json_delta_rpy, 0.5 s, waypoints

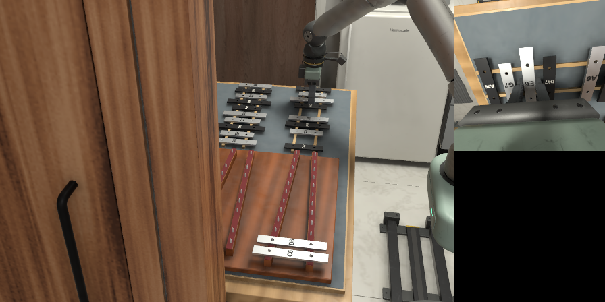R 486 -380 890, 0 0 -100, -3 100 0, 24. Base. Camera 359 1256 1714, 21 -82 -53, -97 -23 -3

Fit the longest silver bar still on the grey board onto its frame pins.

{"arm": {"position": {"x": -0.6, "y": 29.6, "z": 65.0}, "rotation": {"roll": 0.0, "pitch": -0.1, "yaw": 0.0}, "grip": 0.19}}
